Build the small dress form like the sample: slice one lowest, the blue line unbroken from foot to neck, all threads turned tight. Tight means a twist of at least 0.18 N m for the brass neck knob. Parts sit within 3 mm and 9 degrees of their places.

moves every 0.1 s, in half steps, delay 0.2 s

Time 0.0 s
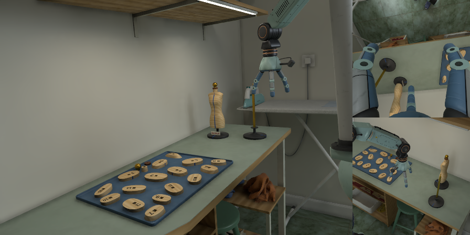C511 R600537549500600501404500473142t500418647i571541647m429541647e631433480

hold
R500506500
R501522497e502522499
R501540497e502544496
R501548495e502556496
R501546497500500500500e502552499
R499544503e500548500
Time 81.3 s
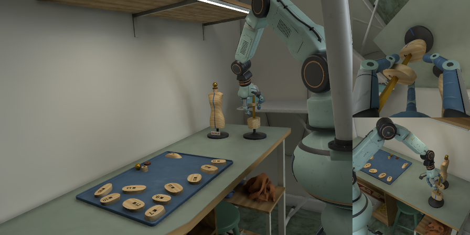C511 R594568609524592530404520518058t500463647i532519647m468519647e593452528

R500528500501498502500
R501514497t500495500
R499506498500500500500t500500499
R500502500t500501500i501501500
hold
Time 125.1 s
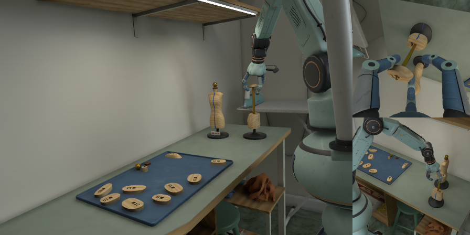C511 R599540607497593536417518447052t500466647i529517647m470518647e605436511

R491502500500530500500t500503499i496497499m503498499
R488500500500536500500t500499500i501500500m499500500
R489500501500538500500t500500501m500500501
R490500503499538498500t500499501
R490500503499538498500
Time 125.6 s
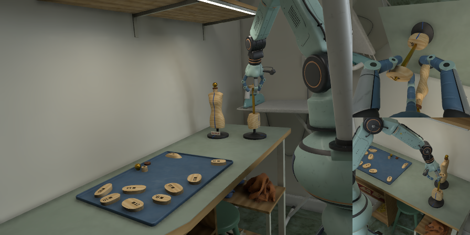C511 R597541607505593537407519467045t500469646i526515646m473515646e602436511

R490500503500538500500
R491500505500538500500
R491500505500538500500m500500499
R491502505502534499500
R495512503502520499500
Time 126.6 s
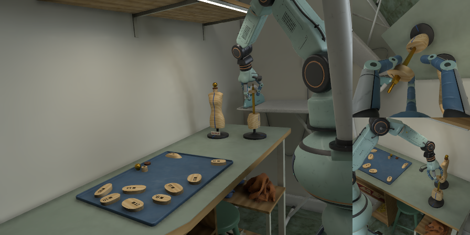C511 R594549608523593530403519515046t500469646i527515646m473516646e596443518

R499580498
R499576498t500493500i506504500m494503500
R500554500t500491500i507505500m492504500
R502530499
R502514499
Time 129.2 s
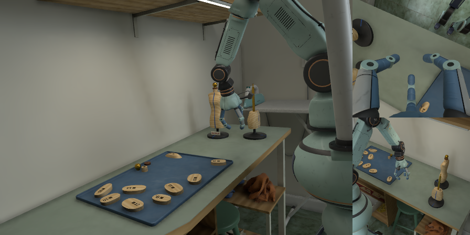C511 R561571549525596515439528426058t500463647i532519646m468519646e577440502

R451508410474448494500
R449510407474448494500
R446514406473448497500
R444518403473446497500
R444524403474448499500
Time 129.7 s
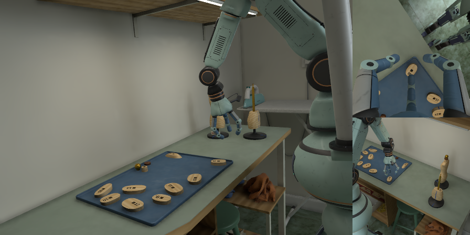C511 R547573524527596507486511402058t500463647i532519646m468519646e569440494

R450534409477454499500
R460540426481464499500
R475540457487476501500
R490532487489486501500
R500518500
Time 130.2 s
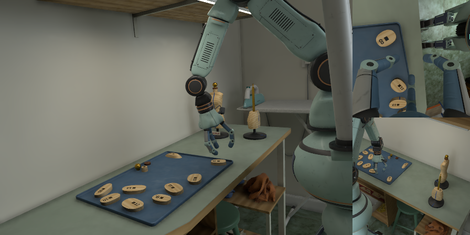C511 R534581498529596499531490406058t500463647i532519646m468519646e558446486

R501506502498498501500
hold
hold
B500498500
B500492500
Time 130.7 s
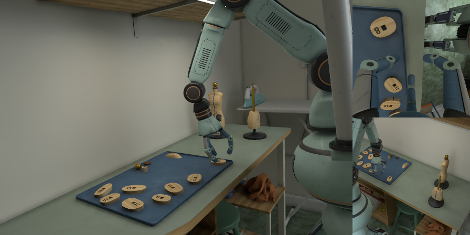C511 R533586496529596497538485409058t500463647i532519646m468519646e554449487

B501484500
B501477500
B501472500
B502470500
B502471500
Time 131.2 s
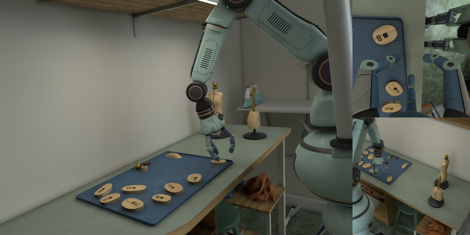C511 R536586502529596497538486409058t500463647i532519646m468519646e558449492

B501474500
B501479500
B501486500
hold
hold
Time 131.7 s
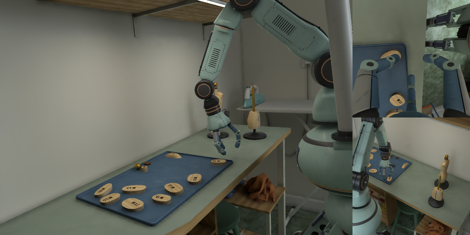C511 R544585515528596496538485409058t500463647i532519646m468519646e566449505

hold
hold
hold
hold
hold
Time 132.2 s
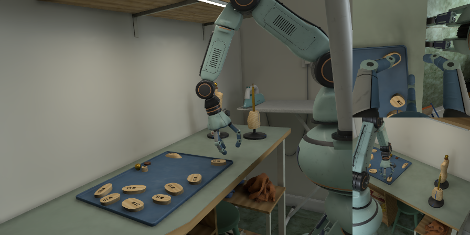C511 R545586515529596497538486409058t500463647i532519646m468519646e566449506

R492500502
R482498508
R469494518
R457492525
R451494523
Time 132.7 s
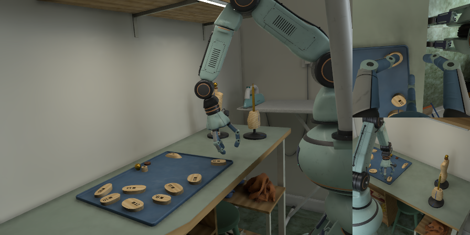C511 R543585516529596497538485409058t500463647i532519646m468519646e566450506

R455500519
R468506509
R482510501
hold
hold
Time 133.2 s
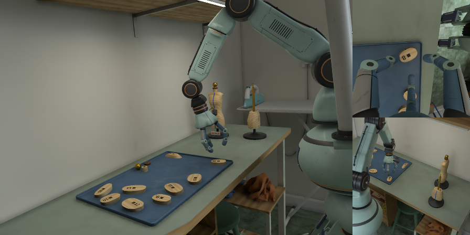C511 R532585521529596496538485409058t500463647i532519646m468519646e562454508

R500500500
hold
R504504500
R524526498
R542548497
R540552498
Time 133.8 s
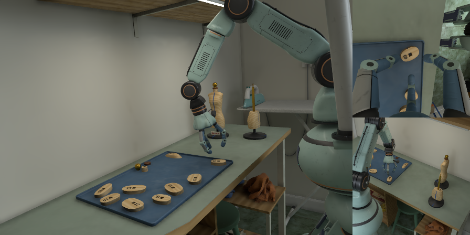C511 R531586521529596497538485409058t500463647i532519646m468519646e561455508

R524546498
R511534499
R502524499
R500512500
R500506500
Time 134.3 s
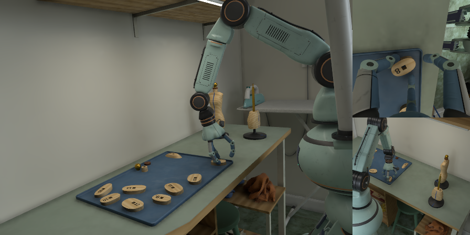C511 R539598521529596497538485409058t500463647i532519646m468519646e558460511

hold
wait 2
R500502500t500504500i492495500m508495500
hold
Ri496498500m503497500
Rt500504500i496498500m503498500
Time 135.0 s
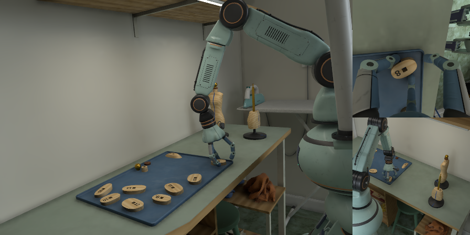C511 R539600521528596497538486408056t500464646i531518646m469518646e557462511

Rt500504500i498499500
Rt500505500
Rt500502499i498499499m502498499
Rt500504498i496497498m505496498
hold
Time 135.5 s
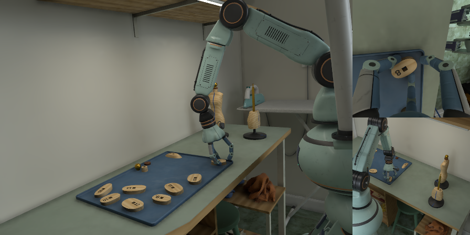C511 R539600521528596497538486408044t500467647i524514646m475515647e557462511

Rt500505499i496497499
Rm504496499
hold
Ri499500500m503495499
R500494500
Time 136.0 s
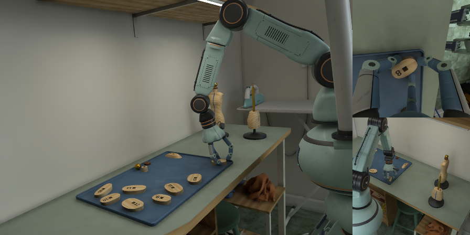C511 R539600521528596497538486409039t500467646i519511645m477515646e557462511

R500480500
R507458508
R522436522500504500500
R539426540501510502500
R551432554501514502500
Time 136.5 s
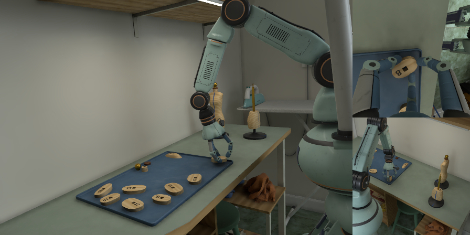C511 R539595521528596497538486409038t500468646i519511645m477515646e560458510

R559440563501518502500
R563444570501522502500m503494498
R566448571501524502500
R567452570503524501500
R567452570503524501500
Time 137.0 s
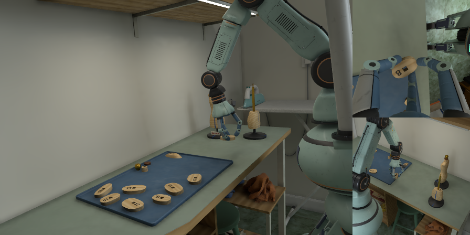C511 R553577536525597493524487404038t500468646i519511645m477515646e578444515

R567452570500524500500
R566456571500524500500
R566456571503526501500
R568454571503528501500
R570454570500528500500
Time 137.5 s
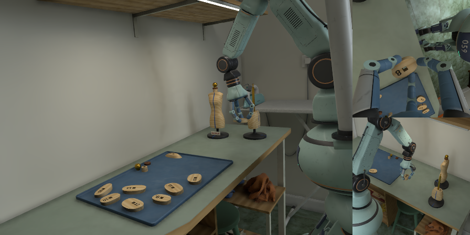C511 R572564556521597488501488401038t500468646i519511645m477515646e594437519

R570456570499528498500
R569456569499526498500m502494498
R570454570500526500500
R569454569500528500500
R569454569499528498500
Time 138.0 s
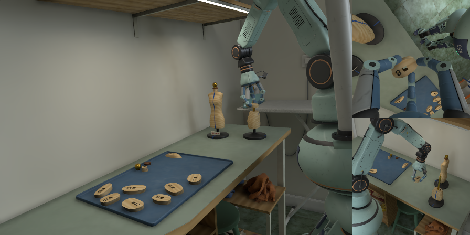C511 R589552574517597484477488403038t500468646i519511645m477515646e605435523

R566454568498526497500
R566452571498526497500
R565452573499526498500
R555458579499524498500
R538466591498524497500
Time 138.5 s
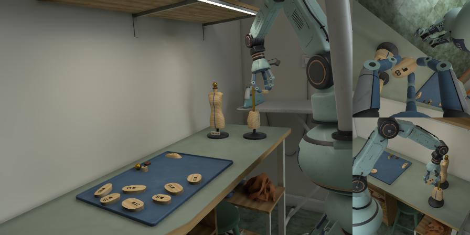C511 R610537595512597478451487414039t500468646i519511645m475514646e613438532

R508476599498522497500
R473486598499522498500
R450486586499520498500
R438480570499518498500
R444480548499512498500
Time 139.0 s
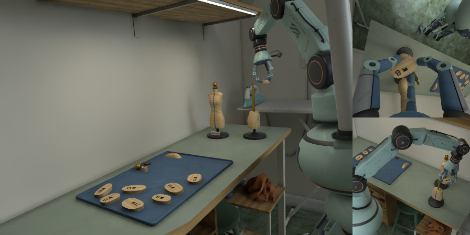C511 R616529619508596474432486428039t500468646i519511645m475514646e617453550

R459484528499508498500
R476490514
hold
hold
hold
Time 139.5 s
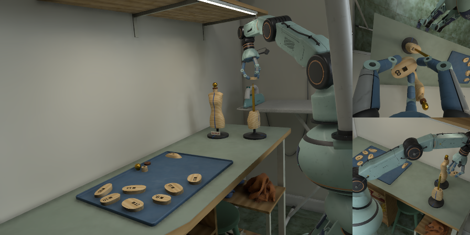C511 R604524631506596472425486435039t500468646i519511645m475514646e613472563

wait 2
B500502500
B500508500
B499516500
B499523500
B499528500
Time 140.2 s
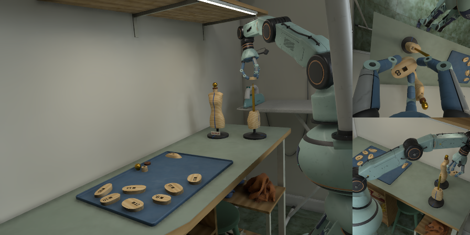C511 R603524630506596472425486435039t500468646i519511645m475514646e612472562

B499530500
B499529501
B499526501
R501500502 B499521500
B499514500
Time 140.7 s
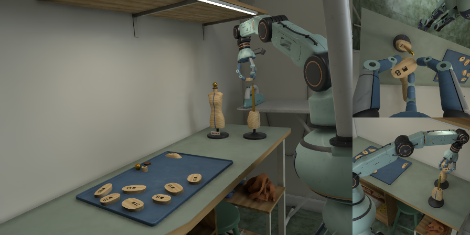C511 R595524617506596472425486435039t500468646i519511645m475514646e604472550

B500506500
hold
hold
hold
hold
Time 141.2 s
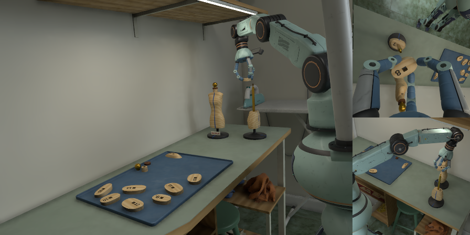C511 R591524612506596472425486435039t500468646i519511645m475514646e600472544

hold
hold
hold
R524504493500506500500
R543510487499512498500t500504499i501500500m503496499
